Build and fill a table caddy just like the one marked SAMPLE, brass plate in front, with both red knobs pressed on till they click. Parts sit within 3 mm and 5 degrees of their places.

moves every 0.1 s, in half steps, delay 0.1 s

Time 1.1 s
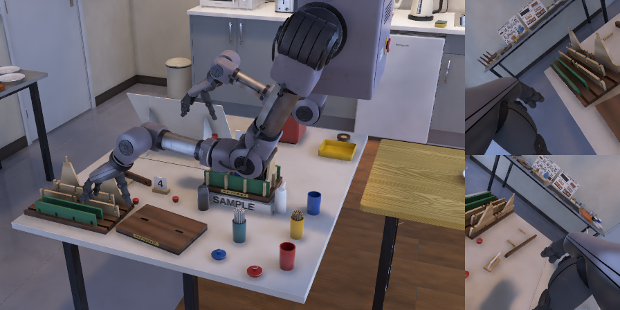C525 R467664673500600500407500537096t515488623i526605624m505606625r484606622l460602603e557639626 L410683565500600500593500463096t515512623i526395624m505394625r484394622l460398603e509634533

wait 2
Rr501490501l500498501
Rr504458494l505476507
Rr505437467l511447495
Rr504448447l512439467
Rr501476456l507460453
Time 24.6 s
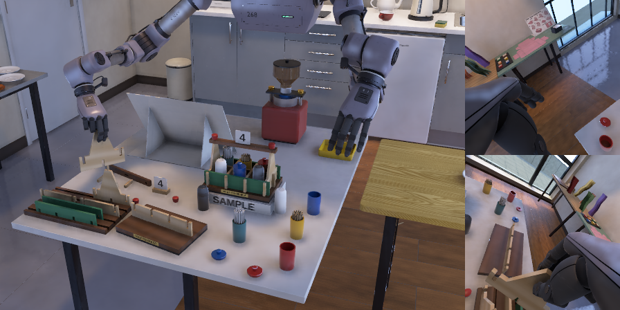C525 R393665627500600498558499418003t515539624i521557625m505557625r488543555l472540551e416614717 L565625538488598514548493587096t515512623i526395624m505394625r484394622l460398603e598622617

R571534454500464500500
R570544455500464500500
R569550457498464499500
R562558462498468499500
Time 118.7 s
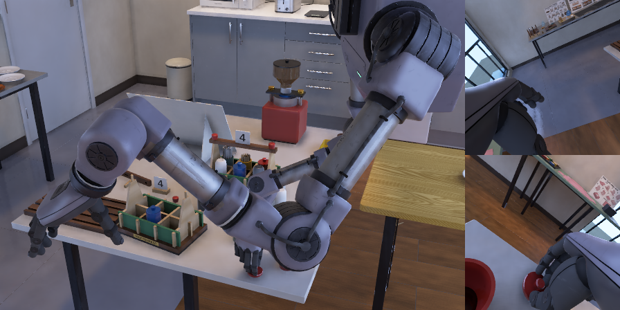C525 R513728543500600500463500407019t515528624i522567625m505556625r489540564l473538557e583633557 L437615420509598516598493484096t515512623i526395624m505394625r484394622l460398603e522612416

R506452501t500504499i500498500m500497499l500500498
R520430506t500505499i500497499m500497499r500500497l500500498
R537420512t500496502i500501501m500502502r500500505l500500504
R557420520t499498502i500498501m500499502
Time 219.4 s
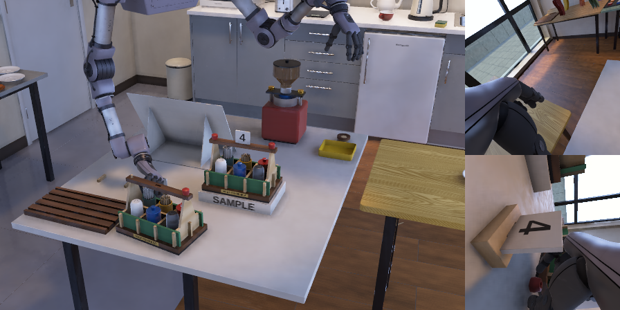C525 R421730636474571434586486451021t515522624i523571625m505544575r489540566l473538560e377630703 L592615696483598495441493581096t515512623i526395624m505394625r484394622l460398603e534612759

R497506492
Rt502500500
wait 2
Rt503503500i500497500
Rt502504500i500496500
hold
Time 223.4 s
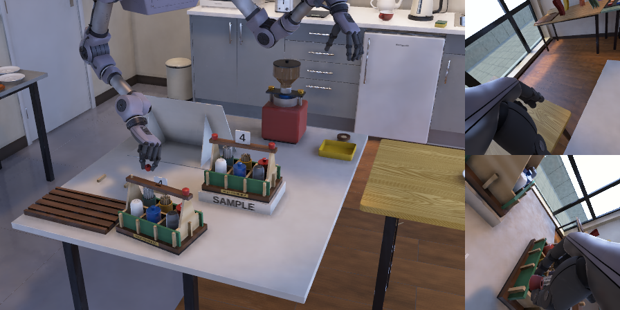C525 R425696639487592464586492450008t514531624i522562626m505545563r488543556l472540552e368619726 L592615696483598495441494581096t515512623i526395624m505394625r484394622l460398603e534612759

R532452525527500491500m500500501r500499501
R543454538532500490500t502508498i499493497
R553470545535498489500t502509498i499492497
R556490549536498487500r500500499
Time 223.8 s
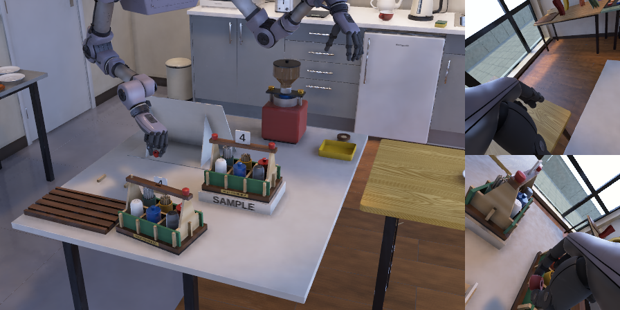C525 R433686646493598483586497450008t514530624i522561625m505545563r488542557l472540552e370619729 L591615696483598495441493581096t515512623i526395624m505394625r484394622l460398603e534612759

R554512548536500487500m500500499r500501499
R550532546535502489500
R548550543535502489500l500501499
R542560537536502487500
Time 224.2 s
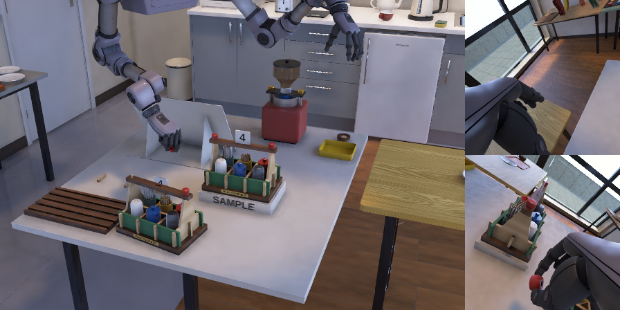C525 R445690658502600508586502450008t514530624i522561625m505545563r488543556l472540552e379622730 L592615696483598495441493581096t515512623i526395624m505394625r484394622l460398603e534612759

R535570532536502487500
R529578526533502488500
R526586520533504488500
R519592515533504488500
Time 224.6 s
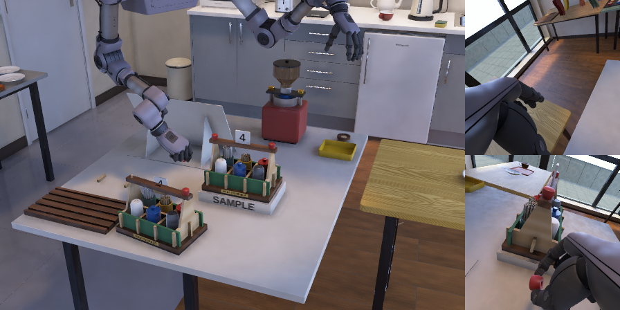C525 R453706666512594533586507450008t514530624i522561625m505545563r488543556l472541551e382626721 L592615696483598495441493581096t515512623i526395624m505394625r484394622l460398603e534612759

R512596508531504487500
R505588503526504489500
R500568500519504494500
R498544499510502498500
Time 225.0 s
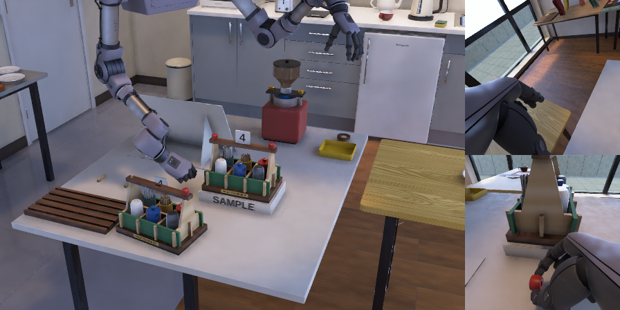C525 R456724668520583552586511450008t514530624i522561625m505545563r488543556l472541551e385631705 L591615696483598495441493581096t515512623i526395624m505394625r484394622l460398603e534612759

R498522499
R498506499t502508498i499494498
Rt502505499i500496499m500500501l500499501
Rt502504499i500497499m500500503r500499502l500499502
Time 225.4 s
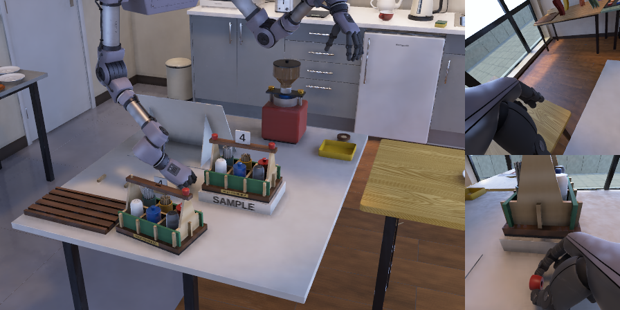C525 R456728668521581555585512450008t514530624i522562625m505545563r488543556l472541551e388632700 L592615696483598495441493581096t515512623i526395624m505394625r484394622l460398603e534612759

R500502500m500499504r500499503l500499503
R500510500r500499503l500499502
R500518500m500500502r500499502l500499502
R500518500
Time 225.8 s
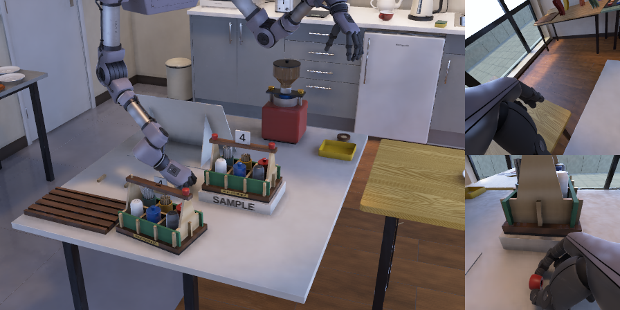C525 R456730668521581555586512450008t515530624i522562625m505544566r488542559l473539554e388632699 L592615696483598495441493581096t515512623i526395624m505394625r484394622l460398603e534612759

R500514500
hold
R500504500500500500500t500503499i500498500
Rt500501500i500500501
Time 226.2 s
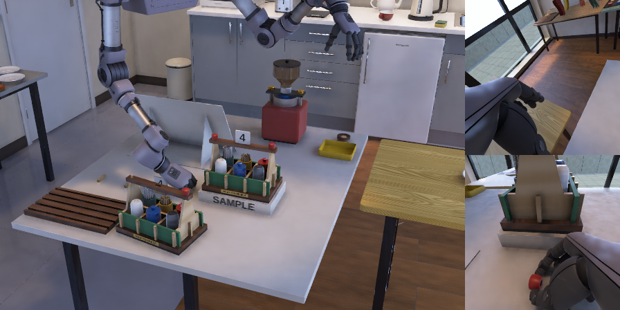C525 R456732668521581555586512450008t516530624i522562625m505544567r488541560l473539554e390633697 L592615696483598495441493581096t515512623i526395624m505394625r484394622l460398603e534612759

Rt499500500i500502500
hold
Rt499500500i501504500
Rt499499500
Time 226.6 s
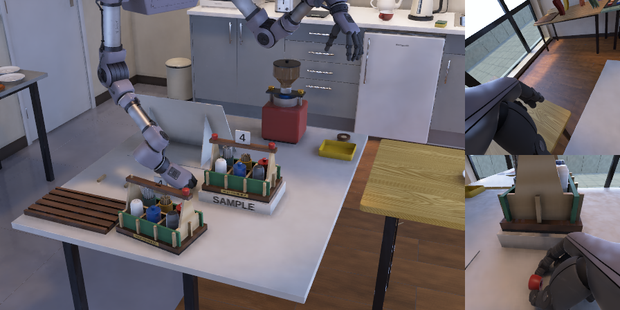C525 R456732668521581555585512450010t516528624i522562625m505544567r488541560l473539554e390633697 L592615696483598495441493581096t515512623i526395624m505394625r484394622l460398603e534612759

Rt499496500i500506501
Rt499491500i501511501m500500503r500499502l500499502
Rt499489500i501514501m500499505r500499504l500499503
Rt499490500i501515501m500499505r500499505l500499504
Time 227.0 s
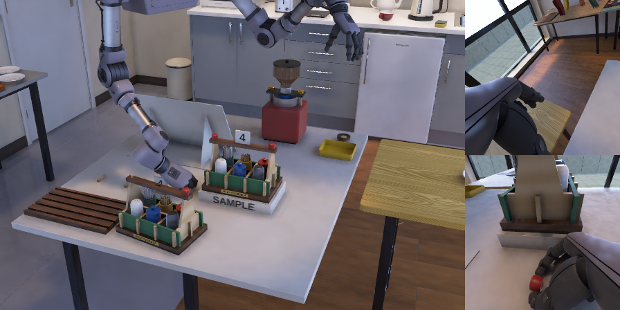C525 R456732668521581555586512450016t515524624i522564624m505544569r489541561l473538555e390633697 L591615696482598495441493581096t515512623i526395624m505394625r484394622l460398603e534612759

Rt500497500i501515501m500500504
Rt500501500i501513501r500500503l500500502
R498500499t500503500i501511501
R497492492i501510501m500500501
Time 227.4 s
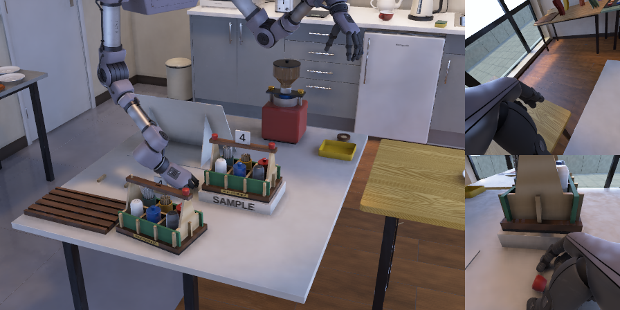C525 R456732668521581555586512450025t515519624i523573625m505544574r489540566l473538559e390633697 L591615696482598495441493581096t515512623i526395624m505394625r484394622l460398603e534612759

R494482486
R494474481i499497500
R491472482i499492500
R493474483i499492500
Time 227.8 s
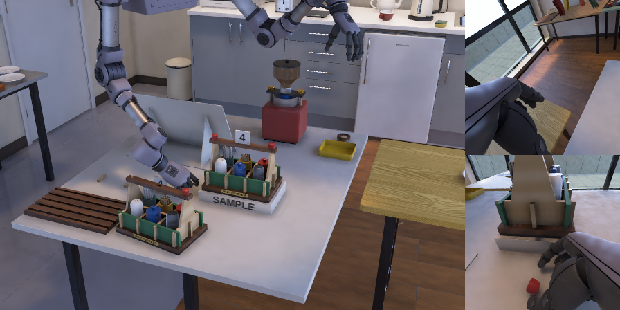C525 R455728665521581555585512449027t515520624i523580626m505544574r489540566l473538559e387632698 L591615696482598495441493581096t515512623i526395624m505394625r484394622l460398603e534612759

R495480488
Ri500498500
R499498497i500499500
hold
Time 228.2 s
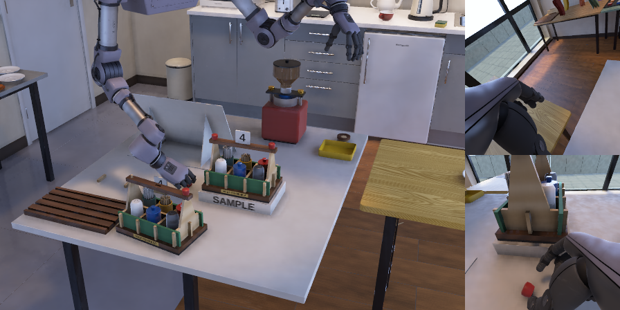C525 R454724663521581555585512449023t515520624i523573626m505544574r489540566l473538559e384632698 L592615696483598495441493581096t515512623i526395624m505394625r484394622l460398603e534612759

hold
hold
R496500498 B500501502
R491500495500502500500 B500502504
R486500493500504500500 B500504507
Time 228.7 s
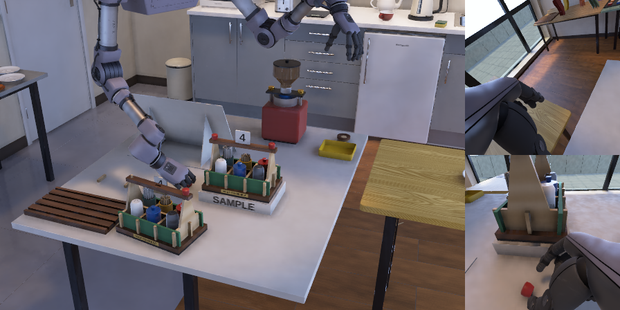C525 R453724663521581555586512450023t515520624i523573626m505544574r489540566l473538559e384632697 L592615697483598495441493581096t515512623i526395624m505394625r484394622l460398603e534612759

R482500491500504500500 B501505510
R478500491500504500500 B501506512
R473500486500506500500 B501507515
R467500485500508500500 B500509516
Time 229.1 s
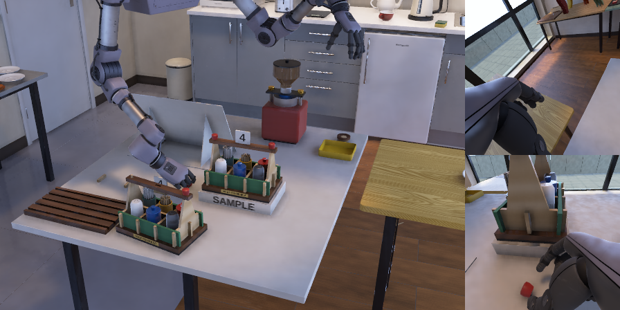C525 R454724662521581555585512450023t515520624i523573626m505544574r489540566l473538559e384631696 L594615702483598495439494579096t515512623i526395624m505394625r484394622l460398603e535612763

R465500484500508500500 B500510518
R462500483500508500500 B501510520
R458500481500508500500 B501511522
R459500479500508500500 B501511522
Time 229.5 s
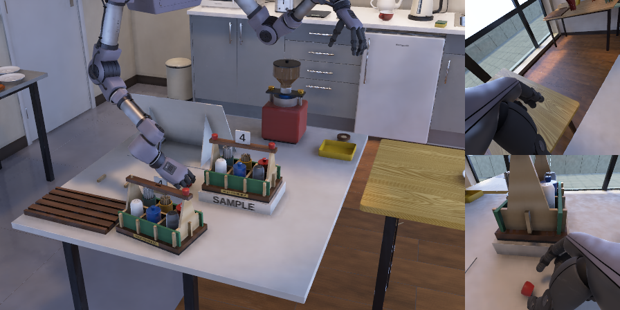C525 R453724663521581554585512449023t515520624i523573626m505544574r489540566l473538559e383630694 L599615714483598494435493575096t515512623i526395624m505394625r484394622l460398603e536612772

R457502482500510500500 B501512522
R456500480500510500500 B501512523
R456500477500508500500 B501512523
R455500479500508500500 B501512524
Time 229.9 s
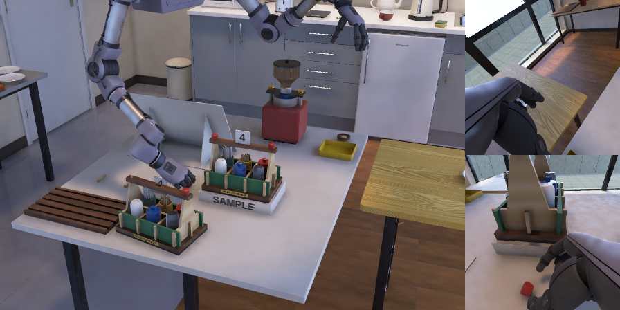C525 R453724663521581554585512449023t515520624i523573626m505544574r489540566l473538559e383627691 L604615729483598492430494571096t515512623i526395624m505394625r484394622l460398603e537612782

R456500480500510500500 B501511523
R458500481500510500500 B501511522
R463500481500508500500 B501510520
R465500484500506500500 B501510518
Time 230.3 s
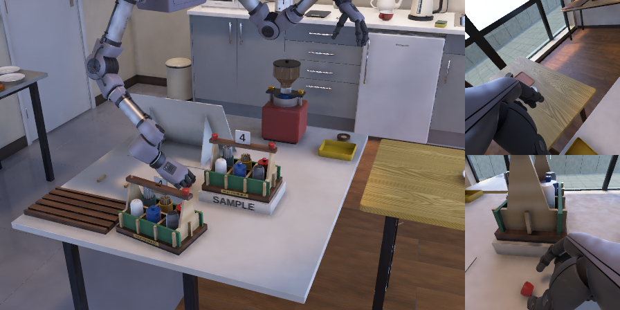C525 R453724662521581554585512449023t515520624i523573626m505544574r489540566l473538559e383624687 L608615744484598491425494566096t515512623i526395624m505394625r484394622l460398603e538612792

R467500485500506500500 B501509517
R473500486501506498500 B500508515
R477500488500506500500 B500506512
R480500490500504500500 B501505510
